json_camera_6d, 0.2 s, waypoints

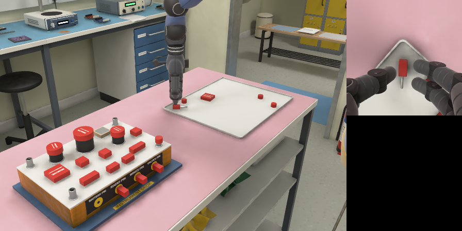R 9 -74 1356, 1 89 46, 3 -46 89, 24, tips 0 -24 176, 15 23 178, -15 23 178. Base. Camera 616, 0 -89 -46
{"arm": {"position": [0.009, -0.074, 1.356], "rotation": [-0.999, -0.010, 0.033, 0.034, -0.455, 0.890], "gripper": 0.024, "thumb": [0.000, -0.024, 0.176], "index": [0.015, 0.023, 0.178], "middle": [-0.015, 0.023, 0.178]}, "base": [0.000, 0.000, 0.000]}

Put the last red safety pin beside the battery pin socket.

{"arm": {"position": [0.009, -0.073, 1.356], "rotation": [-0.999, -0.011, 0.034, 0.035, -0.456, 0.890], "gripper": 0.024, "thumb": [0.000, -0.024, 0.176], "index": [0.015, 0.023, 0.178], "middle": [-0.015, 0.023, 0.178]}, "base": [0.000, 0.000, 0.000]}
